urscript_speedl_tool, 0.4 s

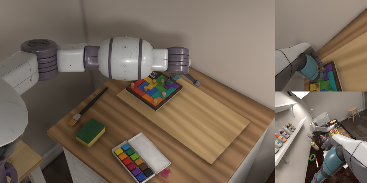R 462 800 299, 63 52 58, 58 17 -79, 119, tips 21 -14 152, 30 130 154, 6 130 155. L 124 1030 994, -31 94 15, -47 -1 -88, 1, tips 22 -42 153, 25 -72 154, 9 -56 79. Base. Camera 1082, -1 74 67, 100 1 0

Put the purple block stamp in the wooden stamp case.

speedl(in_tool([0.000, 0.000, 0.000, 0.00, 0.00, 0.00]), a=5) # right
rq_move(0) # right
set_thumb([0.000, 0.000, 0.000]) # right
set_index([0.000, 0.000, 0.000]) # right
set_middle([0.000, 0.000, 0.000]) # right
speedl(in_tool([0.000, 0.000, 0.000, 0.00, 0.00, 0.00]), a=5) # left
rq_move(237) # left
set_thumb([-0.001, 0.026, 0.003]) # left
set_index([-0.003, -0.024, 0.003]) # left
set_middle([0.000, 0.000, 0.000]) # left
set_base([0.000, 0.000, 0.000])
